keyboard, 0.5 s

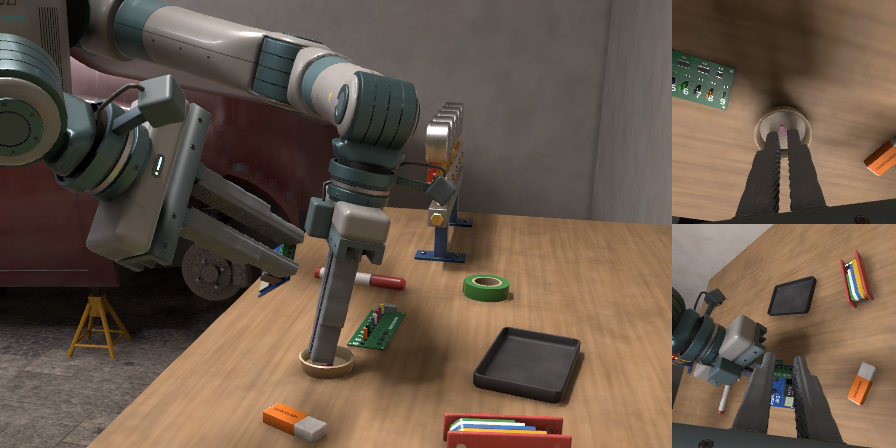R -44 191 636, 67 54 51, -15 77 -62, 19. L -10 336 756, -20 98 -4, 17 0 -99, 9. Camera 1202, 0 25 97, 100 -1 0

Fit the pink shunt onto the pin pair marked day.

R> x19 L> a1 f4
